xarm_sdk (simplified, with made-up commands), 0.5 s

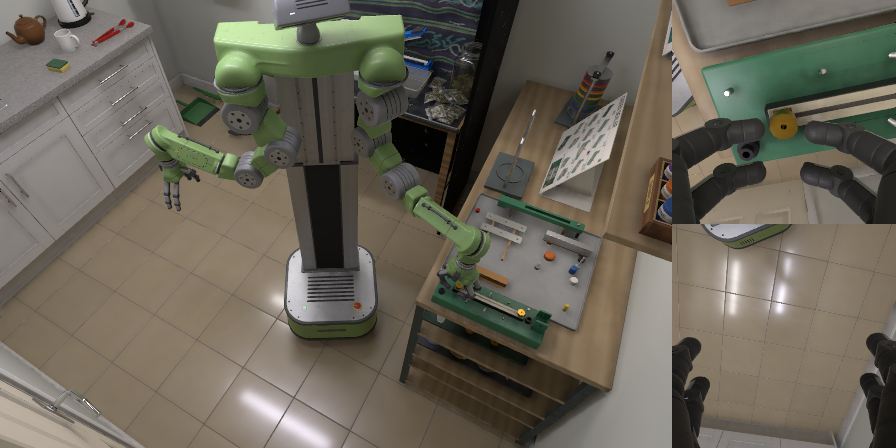R 22 -514 143, 0 0 -100, 95 -31 0, 126, tips 18 -74 147, 18 74 147, -18 74 147, -18 -74 147. L 430 430 85, 0 0 -100, 70 71 0, 27, tips 18 21 130, 18 -21 130, -18 -21 130, -18 21 130. Base. Camera 1136 77 1341, -62 -2 -79, 2 100 -4
right.set_servo_cartesian([21.7, -513.9, 143.1, 179.9, -0.1, 72.1])
right.set_gripper_position(850)
right.move_thumb(18.4, -73.9, 146.7)
right.move_index(18.4, 73.7, 146.7)
right.move_middle(-18.4, 73.7, 146.7)
right.move_ring(-18.4, -73.7, 146.7)
left.set_servo_cartesian([430.2, 430.5, 84.5, 179.9, 0.1, 135.6])
left.set_gripper_position(180)
left.move_thumb(17.9, 21.3, 130.1)
left.move_index(18.4, -21.3, 130.4)
left.move_middle(-18.4, -21.0, 130.4)
left.move_ring(-18.4, 20.8, 130.5)
base.move(0.0, 0.0, 0.0)

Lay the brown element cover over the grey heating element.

right.set_servo_cartesian([21.8, -514.0, 143.1, 179.9, -0.1, 72.1])
right.move_ring(-18.4, -73.6, 146.7)
left.set_servo_cartesian([401.2, 468.9, 98.2, 179.9, 0.2, 168.0])
left.set_gripper_position(221)
left.move_thumb(18.7, 24.5, 130.2)
left.move_index(18.4, -25.3, 130.4)
left.move_middle(-18.4, -25.1, 130.5)
left.move_ring(-18.4, 24.1, 130.5)
base.move(0.1, -0.1, 0.0)
